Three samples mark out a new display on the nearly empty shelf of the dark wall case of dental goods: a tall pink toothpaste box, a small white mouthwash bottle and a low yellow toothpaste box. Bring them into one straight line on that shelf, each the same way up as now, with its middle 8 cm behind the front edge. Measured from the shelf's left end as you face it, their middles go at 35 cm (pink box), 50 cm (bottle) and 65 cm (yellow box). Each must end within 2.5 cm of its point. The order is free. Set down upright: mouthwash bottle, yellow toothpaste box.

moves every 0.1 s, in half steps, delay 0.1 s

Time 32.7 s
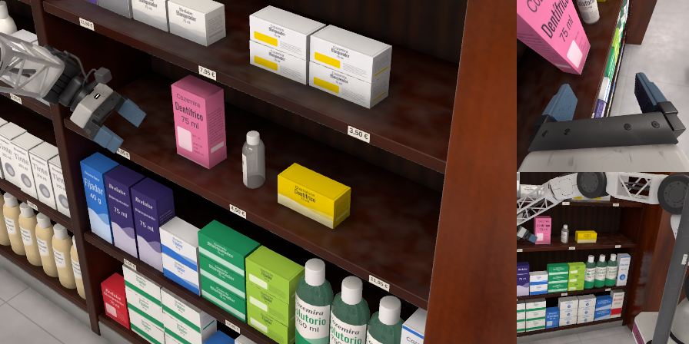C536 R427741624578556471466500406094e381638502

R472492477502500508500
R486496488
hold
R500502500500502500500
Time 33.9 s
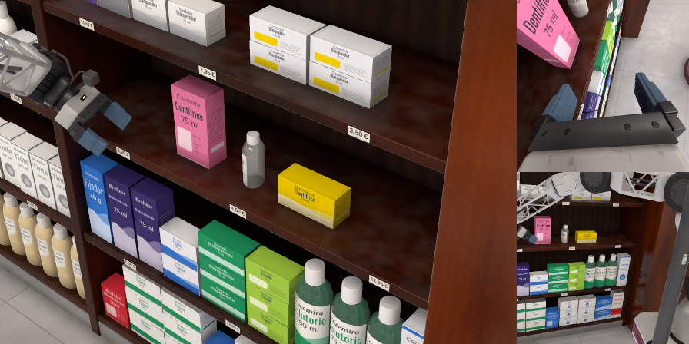C536 R422740620575560472465500406094e379632498

hold
hold
hold
hold
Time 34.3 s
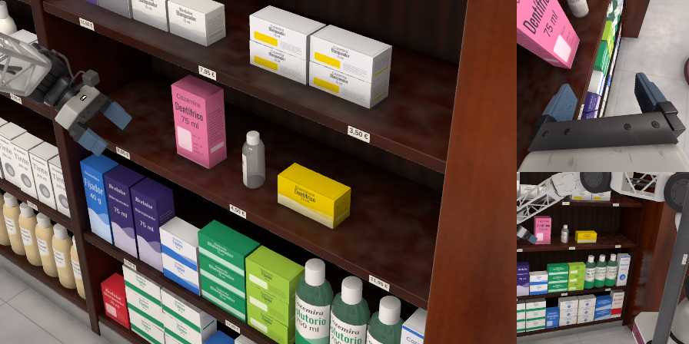C536 R422740620575560472465500406094e379632498

done
